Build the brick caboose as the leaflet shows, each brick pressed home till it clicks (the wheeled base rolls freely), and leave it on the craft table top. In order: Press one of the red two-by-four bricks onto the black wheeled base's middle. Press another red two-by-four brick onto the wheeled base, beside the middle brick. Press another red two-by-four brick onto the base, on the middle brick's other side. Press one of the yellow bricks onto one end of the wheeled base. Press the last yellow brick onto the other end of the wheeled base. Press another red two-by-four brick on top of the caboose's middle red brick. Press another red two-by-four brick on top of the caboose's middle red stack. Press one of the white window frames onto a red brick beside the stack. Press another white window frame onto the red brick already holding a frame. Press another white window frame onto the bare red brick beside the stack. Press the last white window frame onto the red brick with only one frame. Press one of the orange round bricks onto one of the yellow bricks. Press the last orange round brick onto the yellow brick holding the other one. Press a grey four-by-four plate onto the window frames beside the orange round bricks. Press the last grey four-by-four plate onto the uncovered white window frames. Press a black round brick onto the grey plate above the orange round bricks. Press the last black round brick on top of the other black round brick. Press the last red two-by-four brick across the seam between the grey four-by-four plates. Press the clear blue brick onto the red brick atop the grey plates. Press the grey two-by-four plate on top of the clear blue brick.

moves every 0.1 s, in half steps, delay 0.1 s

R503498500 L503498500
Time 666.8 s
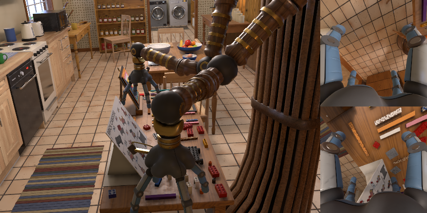C523 R466660657500600500540500409195t500390679i609500679m500609679r391500679e553601600 L500644422500600500460500591195t500610679i610500679m500390679r390500679e551578513

B497497500
B491489500
B482479500
B473470500
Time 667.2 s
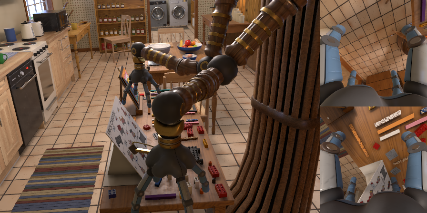C523 R467660661500600501540501409195t500390679i609500679m500609679r391500679e554601605 L502645426500600501460499591195t500610679i610500679m500390679r390500679e553578519

B466463500
B462457500
B460454500
B460454500
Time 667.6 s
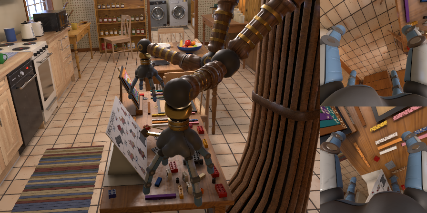C523 R476660686500600500540500408195t500390679i609500679m500609679r391500679e562601629 L510643451500600500460500592195t500610679i610500679m500390679r390500679e561579542

B463457500
B467463500
B473470500
B481478499
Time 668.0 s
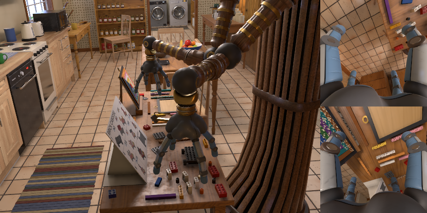C523 R482660707500600500540500409195t500390679i609500679m500609679r391500679e568601650 L516643473500600500460500591195t500610679i610500679m500390679r390500679e567578563

B490488500
hold
hold
R502498496
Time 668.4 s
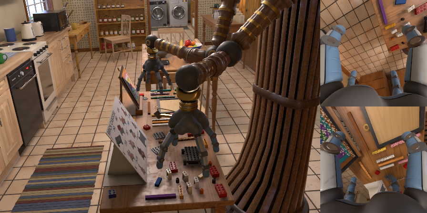C523 R483660710500600500540500409195t500390679i609500679m500609679r391500679e569601653 L517644475500600500460500591195t500610679i610500679m500390679r390500679e568578566

hold
hold
hold
hold
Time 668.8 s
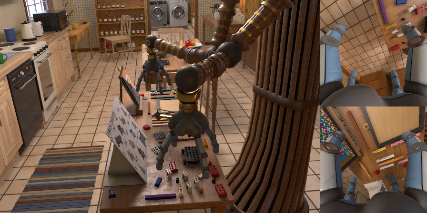C523 R483660711500600500540500409195t500390679i609500679m500609679r391500679e570601653 L517644476500600500460500592195t500610679i610500679m500390679r390500679e569578567

hold
hold
hold
hold
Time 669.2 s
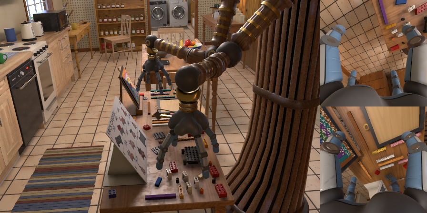C523 R483660710500600500540500409195t500390679i609500679m500609679r391500679e569601654 L517644475500600500460500591195t500610679i610500679m500390679r390500679e568578567

L503496500
L503496498
L505496494500500503500
L506494491e505502487
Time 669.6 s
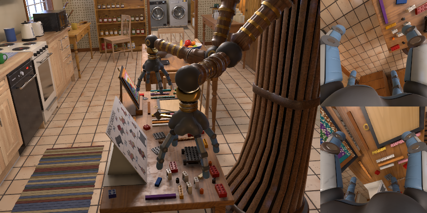C523 R483660711500600500540500409195t500390679i609500679m500609679r391500679e570601654 L517643475499600500460500591195t500610679i610500679m500390679r390500679e568578566

L504494488e507504483
L506494484500502503500e506504481
L507492483e508504480
R503498500 L507490483499502506500e509504479
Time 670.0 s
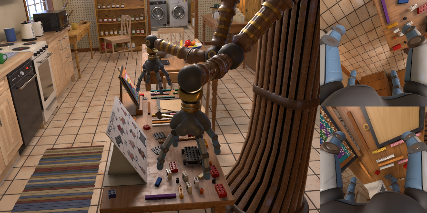C523 R483660710500600500540500409195t500390679i609500679m500609679r391500679e570601654 L518642472498600500460500592195t500610679i610500679m500390679r390500679e570580564

L509490481e511504478
L511490480499502506500e513506474
L509490479e515508472
L511490478501502504500e515508470
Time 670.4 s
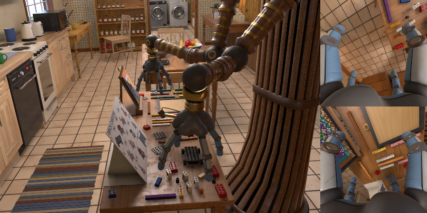C523 R483660711500600500540500409195t500390679i609500679m500609679r391500679e570601654 L519640467495600499462499592195t500610679i610500679m500390679r390500679e574582558

L512490479502504506500e518508470
L513492481500504507500e523510469
L515492482500504507500e525512470
L517494486502506506500e525512470
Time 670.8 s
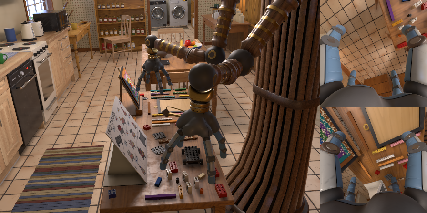C523 R483660710500600500540500409195t500390679i609500679m500609679r391500679e570601654 L521639463491600499464497593195t500610679i610500679m500390679r390500679e578584554

L518496487503508505500e527512469
L518498490503508505500e530512469
L521502495505508507500e532512473
L522502499505508507500e535512473
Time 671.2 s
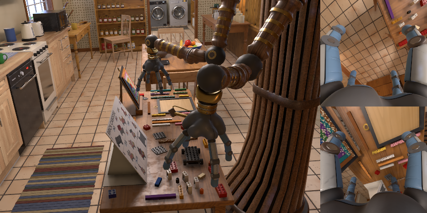C523 R483660710500600500540500409195t500390679i609500679m500609679r391500679e569601654 L525638460487599503471493595195t500610679i610500679m500390679r390500679e586588547

L522504504506510505500e538514474
L521508509506510505500e536514475
L522510514508512504500e538514478
L518508519508514504500e538514481
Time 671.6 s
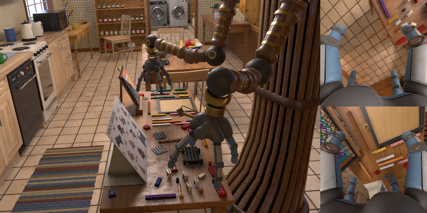C523 R483660710500600500540500409195t500390679i609500679m500609679r391500679e569601654 L529640462485598508479488597195t500610679i610500679m500390679r390500679e596592542

L512508524506516505500e537512484
L500504527503520505500e531510485
L485496528499522506500e524506488
L468488527492524506500e515502490
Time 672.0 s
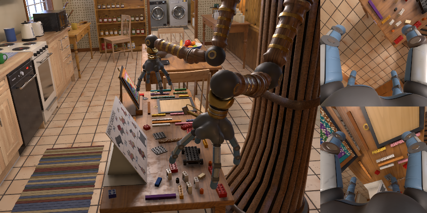C523 R483660710500600500540500409195t500390679i609500679m500609679r391500679e569601654 L529641468483598512494486599195t500610679i610500679m500390679r390500679e603595540

L452482526486526505500e508498490
L438472527482528505500e499496488
L428464523479530508500e492492489
L426458523477530509500e490490485
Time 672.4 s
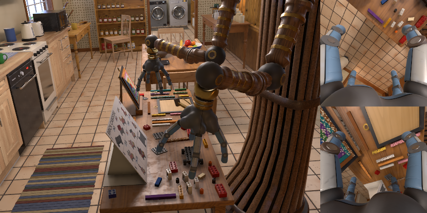C523 R483660710500600500540500409195t500390679i609500679m500609679r391500679e569601654 L515636473481598503515500599195t500610679i610500679m500390679r390500679e604594538

L428454523477530509500e490488482
L435452522479528508500e491486477
L441452520480526507500e492484471
L451458517482524505500e497484468
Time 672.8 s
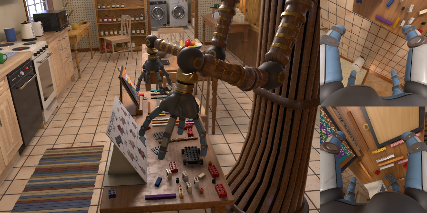C523 R483660710500600500540500409195t500390679i609500679m500609679r391500679e570601654 L500626477476597491536517592195t500610679i610500679m500390679r390500679e602592533

L462460515485522506500e500482466
L470464514486522505500e504482463
L475470513487520502500e504482461
L482478513488520501500e504480461
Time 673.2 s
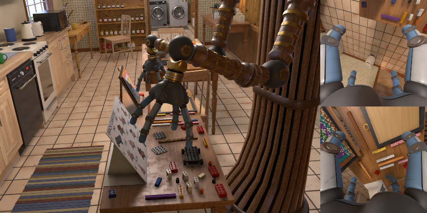C523 R483660710500600500540500409195t500390679i609500679m500609679r391500679e570601654 L492619480472595484550529582195t500610679i610500679m500390679r390500679e603588526

L488484514490520500500e508480463
L492490513490518497500e510480461
L498496514490518497500e512482462
L505502514492518496500e515482462
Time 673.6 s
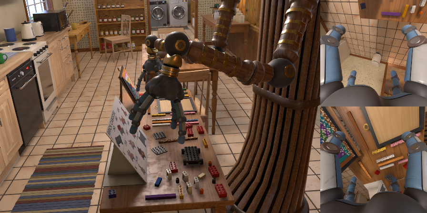C523 R483660710500600500540500409195t500390679i609500679m500609679r391500679e570601654 L490617482471594480560534572195t500610679i610500679m500390679r390500679e605586520

L508506514492518496500e516480464
L512512514494518495500e516480464
L518514512497518492500e517478461
L522518511499516491500e518478460
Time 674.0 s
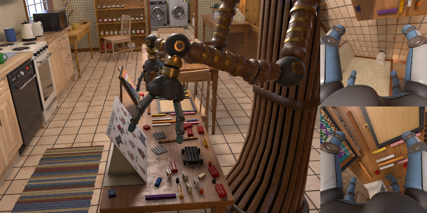C523 R483660710500600500540500409195t500390679i609500679m500609679r391500679e569601654 L492620485473594478572535560195t500610679i610500679m500390679r390500679e611581510

L526518509500516493500e521476461
L533522509501516492500e524474461
L539522507503514490500e525472463
L543524506505512489500e524474464
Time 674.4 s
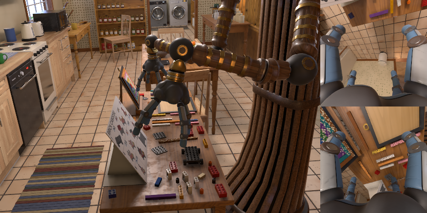C523 R483660710500600500540500409195t500390679i609500679m500609679r391500679e569601654 L499625487477595481581530551195t500610679i610500679m500390679r390500679e618577502

L545526505508512490500e524474464
L548528505509510489500e525474466
L551526503509508489500e524474468
L553526502508508487500e524474471
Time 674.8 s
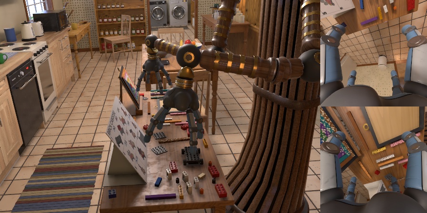C523 R483660710500600500540500409195t500390679i609500679m500609679r391500679e569601654 L509631488483598487586521546195t500610679i610500679m500390679r390500679e625572495

L554524504508508487500e522476475
L552524505509506489500e521478478
L551522503508504490500e522480479
L548520503508504490500e519482482
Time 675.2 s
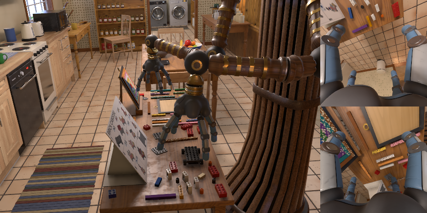C523 R483660710500600500540500409195t500390679i609500679m500609679r391500679e569601654 L521637488491599493590512542195t500610679i610500679m500390679r390500679e632568490

L546518502508502490500e516482484
L543516502506502491500e515484487
L538514505505502494500e512488489
L532512504505502494500e509490491
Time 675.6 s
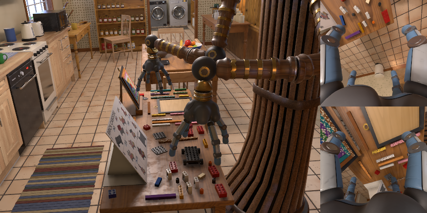C523 R483660710500600500540500409195t500390679i609500679m500609679r391500679e569601654 L529641488496600497591505541195t500610679i610500679m500390679r390500679e636565487

L527510503504500495500e504490492
L521506502504500495500e501492494
L517504503e499496496
hold
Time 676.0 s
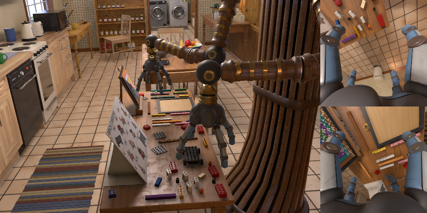C523 R483660710500600500540500409195t500390679i609500679m500609679r391500679e569601654 L535644489500600500591500540195t500610679i610500679m500390679r390500679e639563486

L504498502
hold
L502498503
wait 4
L502496506
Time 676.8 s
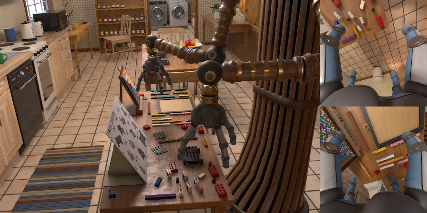C523 R483660710500600500540500409195t500390679i609500679m500609679r391500679e569602653 L535644489500600500591500541195t500610679i610500679m500390679r390500679e640563485

hold
hold
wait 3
R501498502e494506499 L501496502e493504497
Re493514497 Le492508496
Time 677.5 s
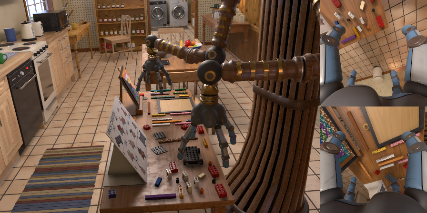C523 R483660710500600500540500409195t500390679i609500679m500609679r391500679e569602653 L535644489500600500591500540195t500610679i610500679m500390679r390500679e640564485

Re490518497 Le494512495
Re490522497 Le493516493
Re488526496 L502496503e493518493
Re488528496 Le494522492
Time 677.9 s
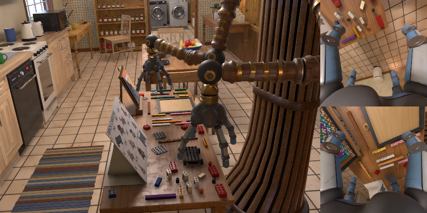C523 R483660710500600500540500409195t500390679i609500679m500609679r391500679e568607653 L535644489500600500591500540195t500610679i610500679m500390679r390500679e640567484

Re485532496 Le493522493
Re485534496 Le492522489
Re482534495 Le490524490
Re482534495 Le490526492
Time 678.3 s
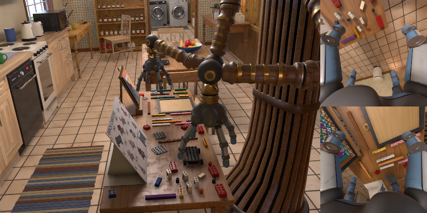C523 R483660710500600500540500409195t500390679i609500679m500609679r391500679e566615652 L536643489500600500591500541195t500610679i610500679m500390679r390500679e640572482

Re480532497 Le490526490
Re479532495 Le490522490
Re479532495 Le489524491
Re477530492 Le489526491
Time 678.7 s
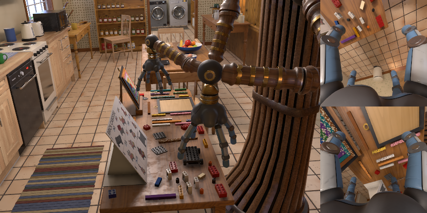C523 R483660710500600500540500409195t500390679i609500679m500609679r391500679e562622651 L536643489500600500591501541195t500610679i610500679m500390679r390500679e640578480

Re471522479 Le489524491
Re465510468 Le489520491
Re467504467 L500500503e488518494
Re470502472 Le489516495
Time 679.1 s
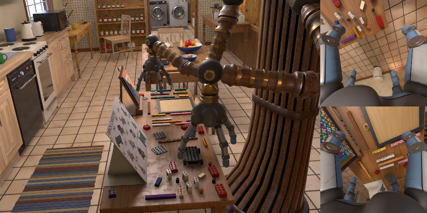C523 R483660710500600500540500409195t500390679i609500679m500609679r391500679e556626646 L536643489500600500591500540195t500610679i610500679m500390679r390500679e639583478

R502502503e478500479 Le490512497
Re484500484 Le493508497
hold
hold
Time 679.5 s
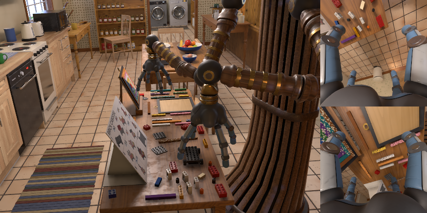C523 R483660710500600500540500409195t500390679i609500679m500609679r391500679e553626642 L535644489500600500591500541195t500610679i610500679m500390679r390500679e639585477

hold
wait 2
Li501500500r499500500
Li509500496r491500496
Li521500490r479500490
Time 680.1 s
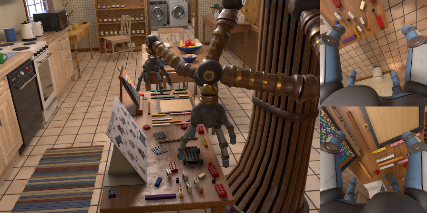C523 R483660710500600500540500409195t500390679i609500679m500609679r391500679e553626642 L535644489500600500591500540195t500610679i612500678m500390679r388500678e639585477

Li529500483r471500483
Li522500487r478500487
Li515500489r485500489
Li509500493r491500493
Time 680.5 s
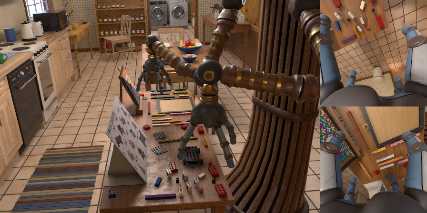C523 R483660710500600500540500409195t500390679i609500679m500609679r391500679e553626642 L535644489500600500591500540195t500610679i640500663m500390679r360500663e639585477

Li506500495r494500495
hold
R503502508 L502494506t500496500m500505500
R505504518 L502484516t500490500m500510500
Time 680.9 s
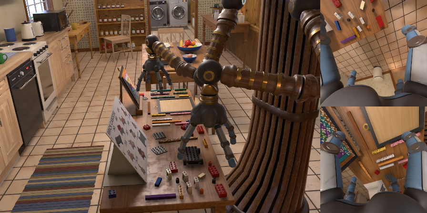C523 R483660711500600500540500409195t500390679i609500679m500609679r391500679e553626643 L535643489500600500591500541195t500609679i645500658m500391679r355500658e639585477

R509508533 L500478532t500488500m500512500
R513512550e485506520 L498482553t500490500m500511500e480486492
R518516563e482508527 L499490574499498498500t500493500m500511500e475476488
R520518574e485508538 L498500592t500495500m500511500e467492499
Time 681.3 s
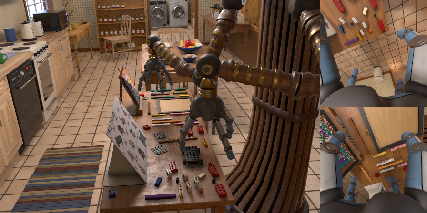C523 R486663720500600500541500409195t500390679i609500679m500609679r391500679e550628648 L535640500500600499591500541170t500595679i645500658m500406679r355500658e636582476

R520520581e487508544 L497506600502498499500t500495500m500511500e464514511
R521522583e485508545 L496510603t500494500m500511500e459510512
R521528575e490508541 L496512603500498500500t500493500m500511500e452488502
R517540562e499510533 L498514602500498500500t500492500m500512500e450496508
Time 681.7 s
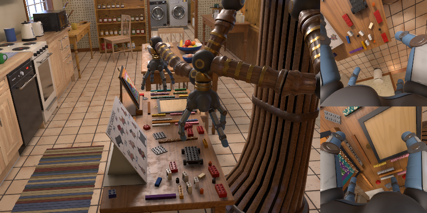C523 R490668737500600499541499409195t500390679i609500679m500609679r391500679e547629657 L534642522500600499590500543149t500588679i645500658m500419679r355500658e627582477

R514548544 L498516602503498500500t500492500m500512500e451518520
R509546523 L498518602503498500500t500492500m500512500e449530528
R504536509 L499516599t500492500m500512500e446530531
R502526503 L499516599502498499500t500492500m500512500e444530535
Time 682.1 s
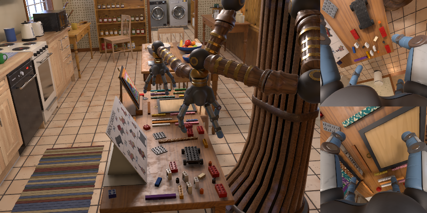C523 R492677743501600500540499409195t500390679i609500679m500609679r391500679e548631661 L533646541500600499590500544128t500579679i645500658m500432679r355500658e619585481

R501514502 L497516600t500492500m500512500e440526537
L497518600501498502500t500491500m500512500e432498528
L499518599501498502500t500489500m500511500e427490529
L499516599501498502500t500488500m500506500e433508540
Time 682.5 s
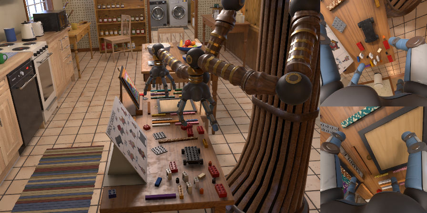C523 R492680744500600500540500409195t500390679i609500679m500609679r391500679e550632661 L532650566500600499589500546100t500567679i645500658m500447679r355500658e602589489

L500518600t500488500m500504500e439526553
L499518599500498500500t500487500e441528559
L499516599t500498499m500504499e442526560
L497516600503498500500t500493497i496500503m500513496r504500503e444526564
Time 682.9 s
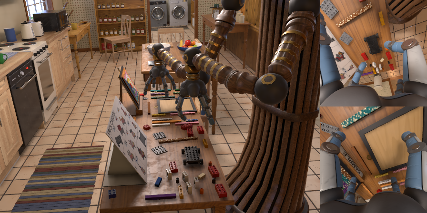C523 R492680744500600500540500409195t500390679i609500679m500609679r391500679e550632661 L532654585501600499588500548082t500553679i645500658m500451679r355500658e591593499

L499518599t500496500i501500500m500501500r499500500e448524566
L499518599501498502500t500493499i499500501m500505499r501500501e451522569
L499516599t500502501i503500498m500493502r497500498e453520572
L500518598501498502500t500501501m500496501e457520574
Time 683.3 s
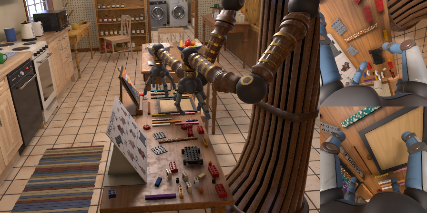C523 R491680744500600500540500409195t500390679i609500679m500609679r391500679e550632661 L531658610501600499587499549072t500548678i645500658m500457678r355500658e576599518

L499520596t500500501m500495501e460516575
L500516573e471512557
L503508535
hold
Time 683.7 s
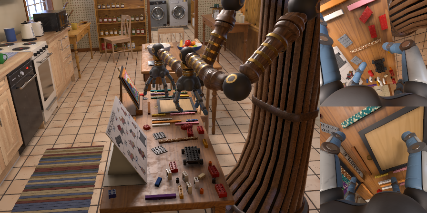C523 R491680744500600500540500409195t500390679i609500679m500609679r391500679e550632661 L530662626501600499587500550077t500548679i646500657m500452679r354500657e570602531

hold
hold
hold
hold
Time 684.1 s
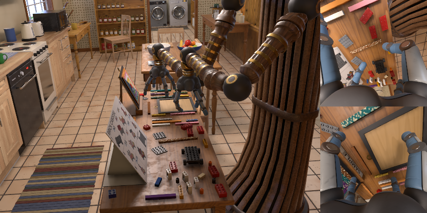C523 R492680744500600500540500409195t500390679i609500679m500609679r391500679e550632661 L530662625500600500587500550077t500548679i646500657m500452679r354500657e570602530

hold
R504498499 L502498496
R506496498
R504496499 L503500498
